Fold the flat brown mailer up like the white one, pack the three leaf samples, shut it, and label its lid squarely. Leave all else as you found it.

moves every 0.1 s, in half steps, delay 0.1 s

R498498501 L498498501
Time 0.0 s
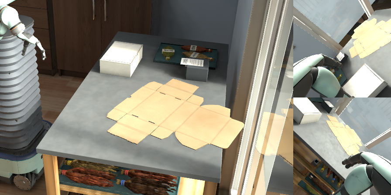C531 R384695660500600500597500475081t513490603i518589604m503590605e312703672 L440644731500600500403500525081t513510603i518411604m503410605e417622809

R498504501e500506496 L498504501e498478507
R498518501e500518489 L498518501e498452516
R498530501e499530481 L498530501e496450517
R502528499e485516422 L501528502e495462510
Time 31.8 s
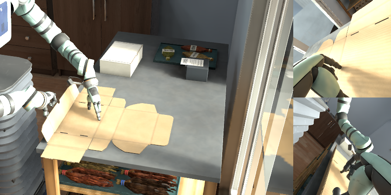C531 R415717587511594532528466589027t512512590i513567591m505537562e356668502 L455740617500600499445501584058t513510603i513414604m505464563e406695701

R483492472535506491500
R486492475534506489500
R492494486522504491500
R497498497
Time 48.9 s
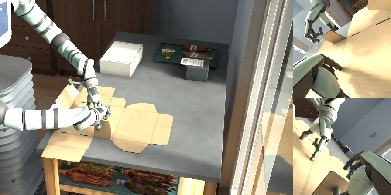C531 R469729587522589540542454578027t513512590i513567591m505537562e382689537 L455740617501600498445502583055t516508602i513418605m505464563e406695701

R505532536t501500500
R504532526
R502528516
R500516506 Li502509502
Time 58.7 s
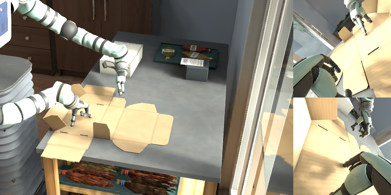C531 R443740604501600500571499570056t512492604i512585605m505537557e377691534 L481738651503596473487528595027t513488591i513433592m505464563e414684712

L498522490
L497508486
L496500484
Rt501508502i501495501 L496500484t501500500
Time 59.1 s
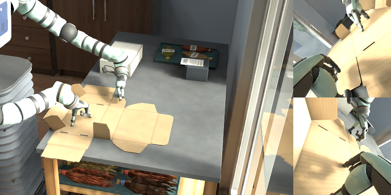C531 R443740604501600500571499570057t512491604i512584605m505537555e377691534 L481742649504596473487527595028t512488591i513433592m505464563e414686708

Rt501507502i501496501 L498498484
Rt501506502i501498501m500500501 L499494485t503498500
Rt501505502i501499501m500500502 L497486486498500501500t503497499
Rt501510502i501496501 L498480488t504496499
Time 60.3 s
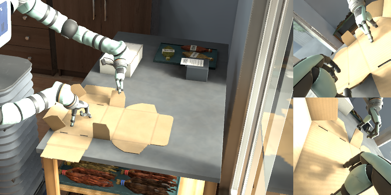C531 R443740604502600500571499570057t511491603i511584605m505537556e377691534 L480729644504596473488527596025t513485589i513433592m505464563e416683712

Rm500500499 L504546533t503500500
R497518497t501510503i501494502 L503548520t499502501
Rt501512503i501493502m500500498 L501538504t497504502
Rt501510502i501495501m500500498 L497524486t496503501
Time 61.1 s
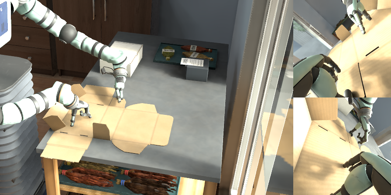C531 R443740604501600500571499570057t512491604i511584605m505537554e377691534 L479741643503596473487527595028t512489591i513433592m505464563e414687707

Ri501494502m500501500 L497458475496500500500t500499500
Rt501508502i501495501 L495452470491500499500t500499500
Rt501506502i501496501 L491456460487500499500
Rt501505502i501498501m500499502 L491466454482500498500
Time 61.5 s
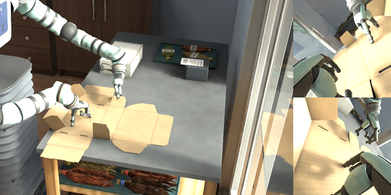C531 R443740604501600500571499570057t512491604i511585605m505538555e377691534 L478732637504595469487531594027t512488591i513433592m505464563e415685708

Rt501504501m500499503 L491478448482500498500
Ri501499501m500499503 L492490445482500498500
Rm500500503 L490504446481500496500
Rt501504501 L490514452481500496500
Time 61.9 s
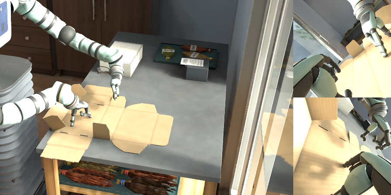C531 R443740604501600500571499570057t512491604i511584605m505537557e377691534 L476728625505590456488544589027t512488591i513433592m505464563e414688704

Rt501503501i501500500m500500502 L491522460
L493530466
Rm500500502 L497530475
Ri501501500 L496518484500500500500
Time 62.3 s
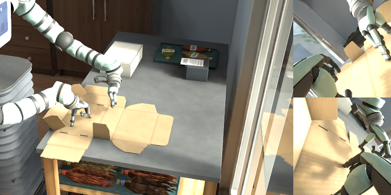C531 R443740604501600500571499570057t512490603i511584605m505537560e377691534 L474733616506587451489550586027t512488591i513433592m505464563e412692696

L499470496503500501500
L499426509505500502500
L494422530509500501500
L490438551511500502500e508468572
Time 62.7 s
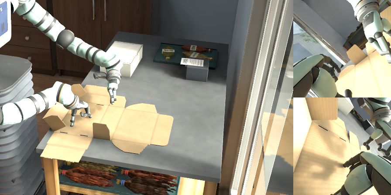C531 R443740604501600500571499570058t512491604i511585605m505537561e377691534 L474725617506588453488547587027t512488591i513433592m505464563e413690698

L483462573514500503500e500468577
L479480590514502503500e486472580
L475496597514502503500
L473506598511500502500
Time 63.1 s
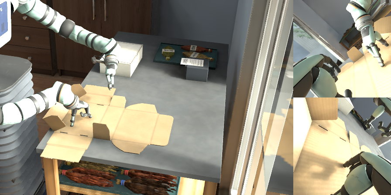C531 R443740604501600500571499570058t512491604i511585605m505537561e377691534 L470718634505593463488537592027t512488591i513433592m505464563e412684715

L472518596509500501500
L470526595507502502500
L469530593505502502500
L469532593505500502500
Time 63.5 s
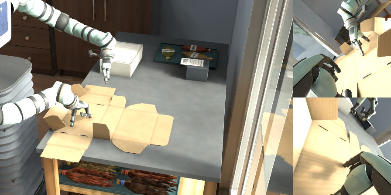C531 R443740604501600500571499570058t512491603i511585605m505537561e377691534 L464723655504595469488531594027t512488591i513433592m505464563e403681730

L469532593505500502500
L470530584505500502500
L481518552
L494504517
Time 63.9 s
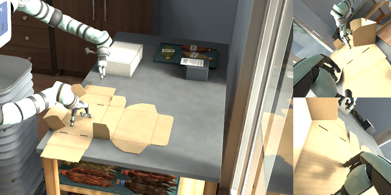C531 R443740604501600500571499570058t512491603i511585605m505537561e377691534 L457729675503596472487528595027t512488591i513433592m505464563e393679739

hold
hold
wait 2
L502500499
L504500499
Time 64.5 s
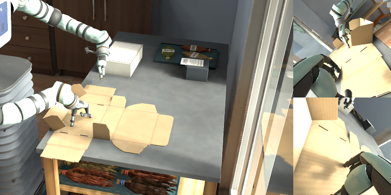C531 R443740604501600500571499570058t512491603i511585605m505537561e377691534 L457730675503596472487528595027t512488591i513433592m505464563e392679740

hold
hold
hold
L531504469
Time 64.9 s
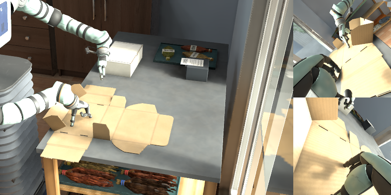C531 R443740604501600500571499570058t512491603i511585605m505537561e377691534 L457730675503596472487528595027t512488591i513433592m505464563e392679740

L564510439500502500500
L577514426
L575518427
L567524429
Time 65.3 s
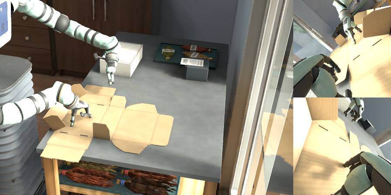C531 R443740604501600500571499570058t512490603i511585605m505537561e377691534 L470733663502596472488528595027t512488591i513433592m505464563e403682729

L557530436
L538534447
L520532458
L506518466
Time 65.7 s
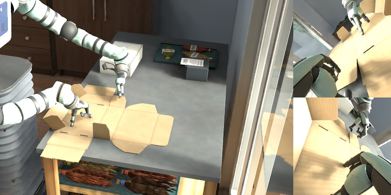C531 R443740604501600500571499570058t512491604i511586605m505537561e377691534 L480740650502596472488528595027t512488591i513433592m505464563e414685711

L499504470
L496498472502500499500
L494494472
L494484479
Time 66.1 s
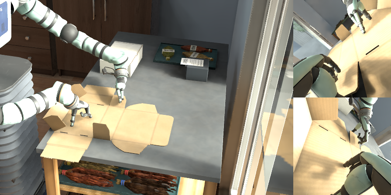C531 R443740604501600500571499570058t512491604i511586605m505537561e377691534 L480741643503596473488528595028t512488591i513433592m505464563e416686706

L497470480t501499500
L496458472496500500500
L493454464491500499500
L492458458487500499500t502499500
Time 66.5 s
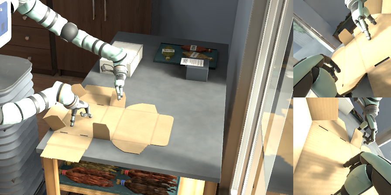C531 R443740604501600500571499570058t511490603i511585605m505537561e377691534 L479734639503596471488529595028t512489591i513433592m505464563e416685707

L490464452484500498500t502499499
L488476447481500496500
L487490445480500497500
L490502446480500499500
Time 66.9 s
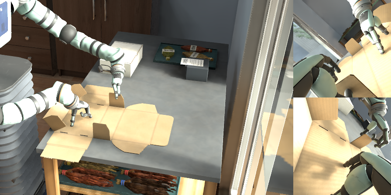C531 R443740604501600500571499570058t512491604i511586605m505537561e377691534 L477728628505591459489541590027t514488590i513433592m505464563e415687705

L490512452484500498500
L491524460490500497500
L493532466
L497530475
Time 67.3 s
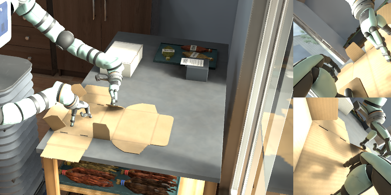C531 R443740604501600500571499570058t512491604i511586605m505537561e377691534 L475732618506587450490550586027t514488590i513433592m505464563e413691697

L499518485
L499470496503498501500e509488518
L499426509507498502500e517474549
L494422530509500501500e515468563
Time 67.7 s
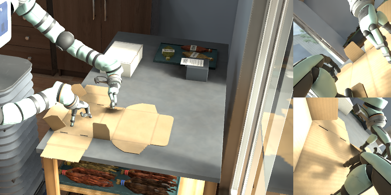C531 R443740604501600500571499570058t512491604i511586605m505537561e377691534 L475730615506587452489549587027t514488590i513433592m505464563e413691695

L489438549510502503500t499501501e507470568
L483460573514502503500
L479480590516500502500
L475496597514500503500
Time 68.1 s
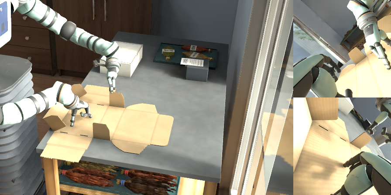C531 R443740604501600500571499570058t512491604i511586605m505537561e377691534 L472718628505592461489540591027t513488591i513433592m505464563e415684711

L473508598512502504500
L472518596508502503500
L472528594505500502500
L470530595505500502500
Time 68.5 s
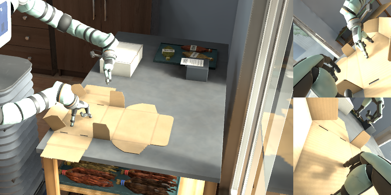C531 R443740604501600500571499570058t512491604i511586605m505537561e377691534 L466721650504595468488533594028t513488591i513433592m505464563e407681726

L470530595507500502500
L469532593
L470530584504500500500
L481518552
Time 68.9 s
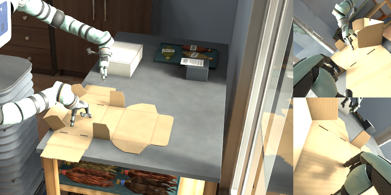C531 R443740604501600500571499570058t512491604i511586605m505537561e377691534 L459728671504596471488529595028t513488591i513433592m505464563e396679737

L494506517503502501500
hold
hold
L502528499
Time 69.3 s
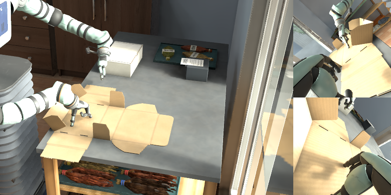C531 R443740604501600500571499570058t512491604i511586605m505537561e377691534 L458730675503596472488528595028t513488591i513433592m505464563e393679740

L503554501
L502554499
L500540496
L498522490
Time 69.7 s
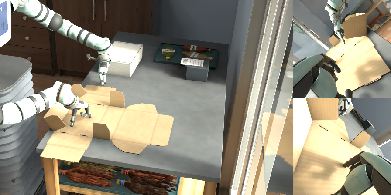C531 R443740604501600500571499570058t512491603i511586605m505537561e377691534 L458740676503596472489528595028t513488591i513433592m505464563e393683736

L496506484
L495502482
L498500484
L498498484t501499500
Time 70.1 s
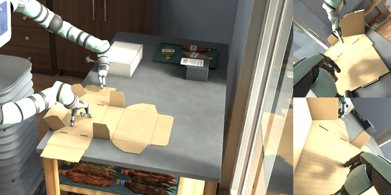C531 R443740604501600500571499570058t511491603i511586605m505537561e377691534 L458741674503596473489527596029t512490591i513433592m505464563e393685734

L499494485t502497499
L499488485
L499482485t503495498
L497476486t503494498
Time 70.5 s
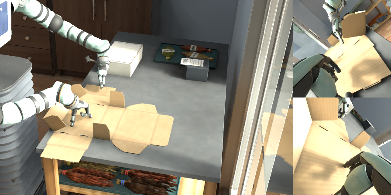C531 R443740604501600500571499570058t511490603i510585605m505537561e377691534 L458740673503596473489527596031t512492592i513433592m505464563e393684734

L496472484t503493497
L496468478t503493497
L496464474t503492497
L494464468t503493497
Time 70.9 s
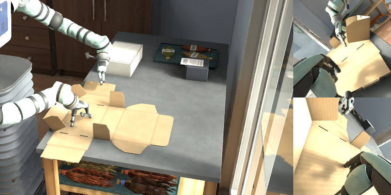C531 R443740604502600500571499570059t510490603i510585605m505537561e377691534 L457734671503596473489527596029t512490591i513433592m505464563e393682736

Rt503506502i503498501 L494468462
Rt503511503i503493502 L493476460t503495498
Rt503516504i503488503m500500497 L493486466
Rt503521504i503483503 L499500498t502499499
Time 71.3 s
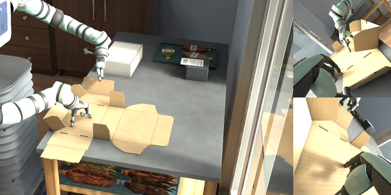C531 R443740604501600500572499570058t510490603i510585605m505537561e377691534 L456727665503596473489527596023t514484589i513433592m505464563e395679738

L507514529t502501500
Rt503516503i503486503m500500497 L509526541t501503501
Rt502512503i502490503 L507536540t498504502
Rt502509502i502493502m500500497 L504546528t497504502
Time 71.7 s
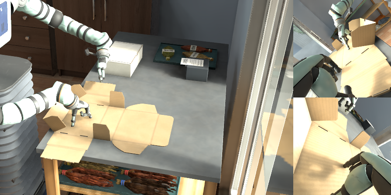C531 R443740604501600500571499570055t510492604i511584605m505537557e377691534 L458731671503596472489528595024t516484589i513433592m505464563e394680738

Rt502507502i502495502 L502548516
Rt503505501i503497501 L500530506
Rt502504502i502498501m500500501 L501508502t500501500
Ri502499500m500500502
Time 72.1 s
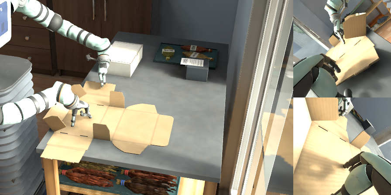C531 R443740604501600500572499570056t510491604i511583605m505537555e377691534 L458739675503596472489528595027t513488591i513433592m505464563e393684735

Rt502504501i502500500m500500503
Rt502506502i502498501 L499498498
Rt502508502i502496501m500500501 L498504488
Rt502509503m500500499 L496512478500498500500t500498500i500503500
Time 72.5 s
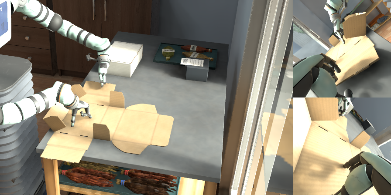C531 R443740604501600500571499570057t510491603i510583605m505537558e377691534 L458739674503596472488528595027t513488590i513433592m505464563e393684735

Rt503510503i503494502m500500498 L494508468t501492500i501508500
Rt503509502 L493498464t501488500i501512500
Rt502506502i502496502m500500498 L492478473496504500500i501511500
Ri502497501m500500499 L492460484489508498500t500497501i500505500
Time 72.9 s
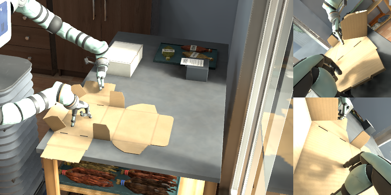C531 R443740604501600500572499570056t510492604i511584605m505537556e377691534 L456740668503596472488528595016t514481591i514442592m505464563e393686733

Rt502506502m500500501 L494456485487506499500t500506500i500500499e499492509
Ri502497501 L496462484487502499500t500505499i501502498m500500498e498494507
Rt502508502i502496501m500500501 L498476490491500499500t500500498i501505497m500500497
Lt500494498i501507497
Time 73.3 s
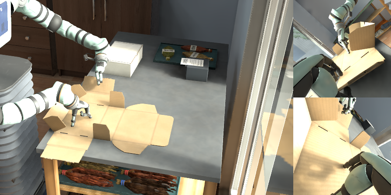C531 R443740604501600500571499570056t510491604i510583605m505537556e377691534 L455732665503593463492537593017t513484591i515445591m505464562e393684735

Rm500500499 Lm500500497
Rt502510503i502495502 Lt501494499i501505500m500500497
Rt502508502i502497501 Lt501494499i501505500
Rt502506502i502498501 Lt501495499m500500497
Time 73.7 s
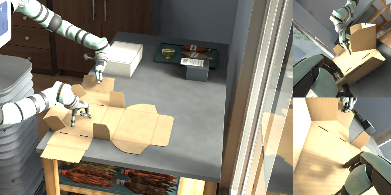C531 R443740604501600500571499570056t510491604i510583605m505537556e377691534 L455731665503593463492538592007t514478589i516452589m505464558e392684735

Rt503505502i503499501m500500501 Lt501493498i501506499
Rt503504501m500500502 Lt501493498i501506499m500500497
Rm500500503 Lt501493498i501506499
Rt502505502 Lt501492498i500505499m500500498
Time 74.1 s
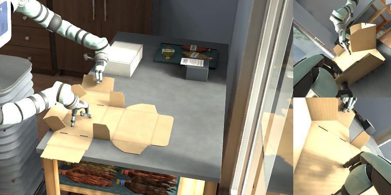C531 R443740604501600500572499570056t510491604i511584605m505537557e377691534 L455732665503593463492537592000t515473589i517459588m505463556e392684735

Rt502504502 Lt501492497i500504499m500500498
Ri502500500 L500496496t501491497i500505499m500500498
Rt502503501m500500501 L499486492505500502500i501505497m500499498
Rt502506502i502497501 L499472485511500502500
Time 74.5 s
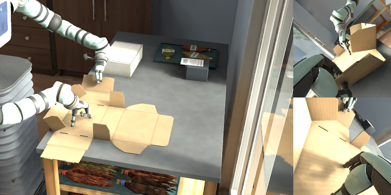C531 R443740604501600500572499570056t510491603i511584605m505537559e377691534 L455731664503593463492537593000t514473590i517460589m505463554e392684735

Rt502508502i502496501m500500499 L497460475515500501500i501505497
Rm500500498 L494452468518498502500t502490496
Rm500500497 L493444453520498503500
Rt503508502 L491442437520500503500
